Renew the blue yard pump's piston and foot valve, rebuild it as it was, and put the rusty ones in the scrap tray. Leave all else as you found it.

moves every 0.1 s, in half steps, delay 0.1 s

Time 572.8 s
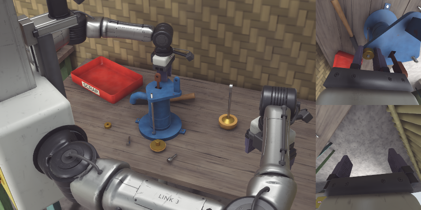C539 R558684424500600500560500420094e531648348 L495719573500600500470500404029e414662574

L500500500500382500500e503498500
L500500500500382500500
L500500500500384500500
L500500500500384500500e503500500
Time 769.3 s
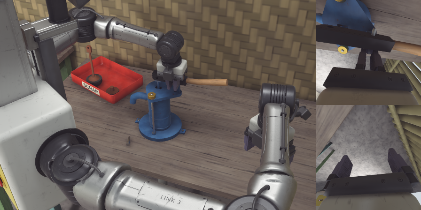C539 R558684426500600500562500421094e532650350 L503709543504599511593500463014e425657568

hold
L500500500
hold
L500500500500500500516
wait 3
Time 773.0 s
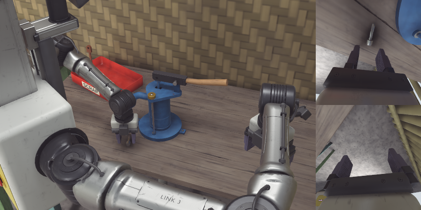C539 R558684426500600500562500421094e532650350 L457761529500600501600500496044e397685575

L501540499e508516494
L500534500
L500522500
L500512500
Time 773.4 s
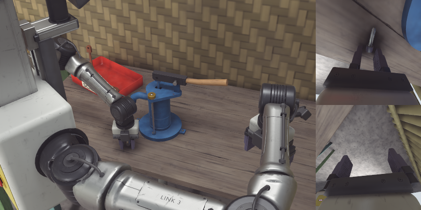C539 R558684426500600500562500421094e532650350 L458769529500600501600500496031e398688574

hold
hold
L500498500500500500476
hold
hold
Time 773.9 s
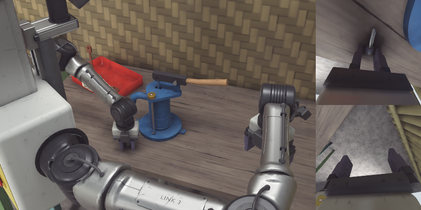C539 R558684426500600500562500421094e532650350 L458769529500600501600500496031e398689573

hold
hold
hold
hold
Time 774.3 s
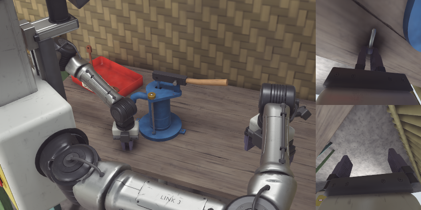C539 R558684426500600500562500421094e532650350 L458769529500600501600500496015e398689573

hold
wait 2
L500490500
L500474500
L501452501
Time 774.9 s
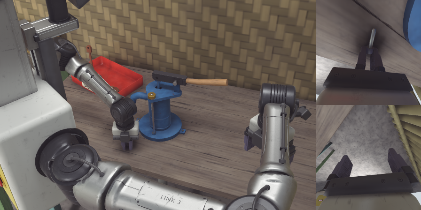C539 R558684426500600500562500421094e532650350 L458769529500600501600500496014e398689573

L501430501
L504406501500502500500e498446514
L506390502500504500500
L513384506501506499500
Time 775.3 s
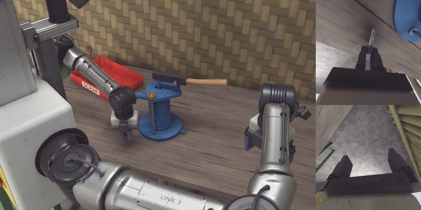C539 R558684426500600500562500421094e532650350 L458754529500600501600500496014e397681576

L519384506503508500500
L527386508504512501500e517432505
L540392512506516500500
L558404519507524498500
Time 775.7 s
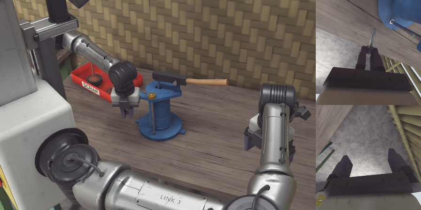C539 R558684426500600500562500421094e532650350 L462728530501600503599500489014e398667578

L569420521508530497500
L571446526510528498500
L564472527508524499500
L543490527506516500500
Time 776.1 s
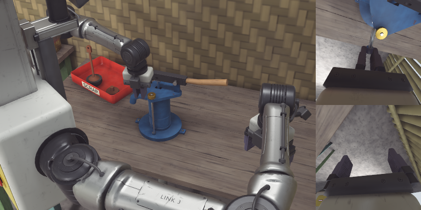C539 R558684426500600500562500421094e532650350 L476711535503600508595500470014e406657576

L520498523
L506500514501502499500
hold
hold
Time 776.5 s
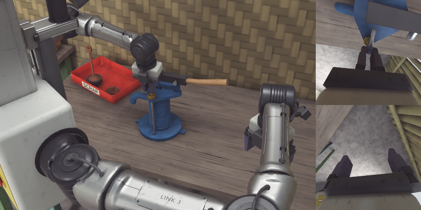C539 R558684426500600500562500421094e532650350 L482709540504599510593500463014e409656575

hold
L500502506
L503502511
L506500514
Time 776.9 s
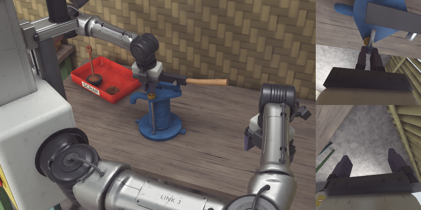C539 R558684426500600500562500421094e532650350 L482709540504599511593500462014e409656575

L506500511
L503500505e500494500
Le500494500
hold
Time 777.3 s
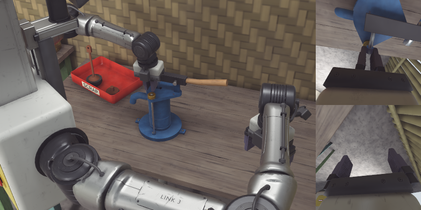C539 R558684426500600500562500421094e532650350 L483709543504599511593500463014e409656575

hold
L503500505
L503500511
L503500508
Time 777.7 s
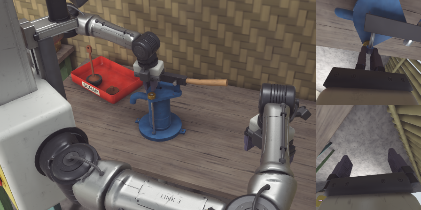C539 R558684426500600500562500421094e532650350 L483709543504599511593500462014e409656575

hold
L500500500
hold
hold
L503500505
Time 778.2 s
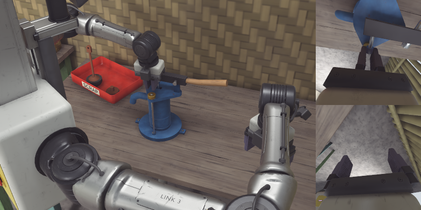C539 R558684426500600500562500421094e532650350 L484709544504599511593500462014e409656575

L505500512
L508500521
L511500526
L508500524
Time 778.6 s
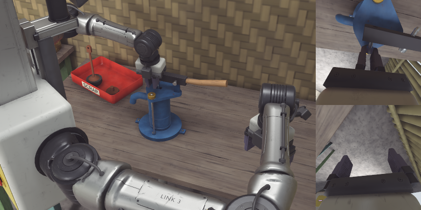C539 R558684426500600500562500421094e532650350 L485709547504599510593500463014e409656575

L507500517
hold
hold
L500500500
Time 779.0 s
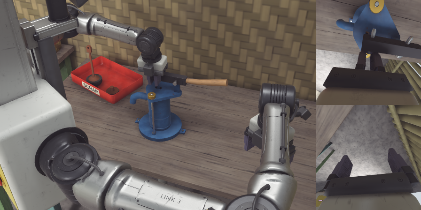C539 R558684426500600500562500421094e532650350 L486709550504599510593500463014e408656575

hold
L500500500500500500516
hold
hold
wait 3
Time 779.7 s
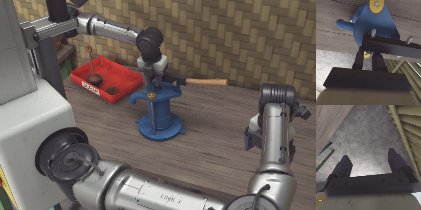C539 R558684426500600500562500421094e532650350 L486709550504599511593500462028e408656575

hold
hold
L499488499
L498472496
L498448493
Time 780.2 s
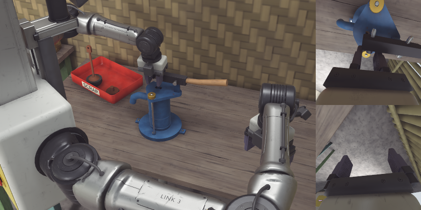C539 R558684426500600500562500421094e532650350 L486708550504599511593500462030e408656575

L495428485499500501540e496460499
L482420457495500503540e498452496
L470426428490500505540
L465446418489500503540
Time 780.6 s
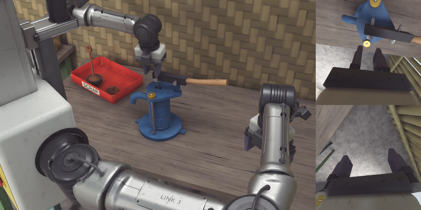C539 R558684426500600500562500421094e532650350 L484694545503600509593500463030e408648575

L469466424489500503540
L477482445490500505540
L487490467495500503540
L494496486499500501534
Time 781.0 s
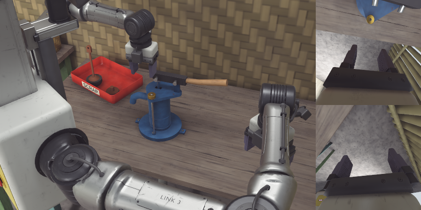C539 R558684426500600500562500421094e532650350 L478685530501600501593500462060e409644574

L498498496
hold
hold
hold
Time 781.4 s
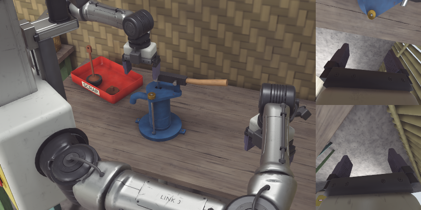C539 R558684426500600500562500421094e532650350 L477685528500600501593500462094e410644574

hold
hold
hold
hold
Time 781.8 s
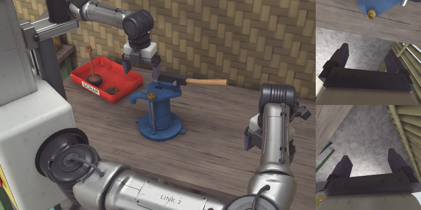C539 R558684426500600500562500421094e532650350 L477685528500600501593500462094e410644574

hold
hold
hold
hold
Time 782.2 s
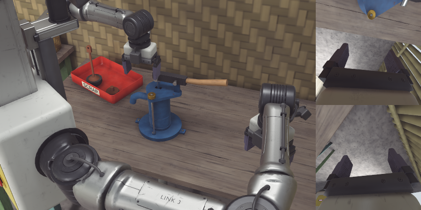C539 R558684426500600500562500421094e532650350 L477685528500600501593500462094e410644574

done
